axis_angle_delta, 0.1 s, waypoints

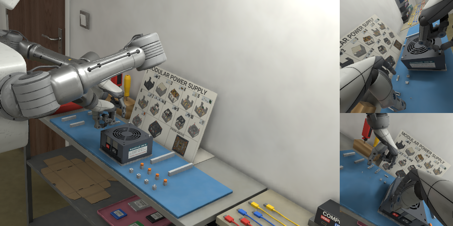R 523 61 119, 14 6 -99, 99 -1 14, 0, tips 18 42 122, 19 60 124, 7 48 71, -11 46 63. L 638 167 108, 0 0 -100, -63 78 0, 54, tips 11 -3 134, 16 -99 135, 7 -47 80, -11 -44 71. Base. Camera -435 -1270 922, 64 65 -41, 74 -67 9

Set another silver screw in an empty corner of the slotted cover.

right position: 0.0 0.0 0.1; gripper: 0.1; thumb: -0.1 0.4 -0.2; index: 0.1 -0.4 -0.2; middle: 0.0 0.0 -0.1; ring: 0.0 0.0 -0.1
left position: 0.0 0.0 0.0; rotation: -0.19 0.35 0.92 0.9; gripper: 5.3; thumb: 0.0 0.0 0.0; index: 0.0 0.0 0.0; middle: 0.0 0.0 0.0; ring: 0.0 0.0 -0.1
base: 0.0 0.0 0.0
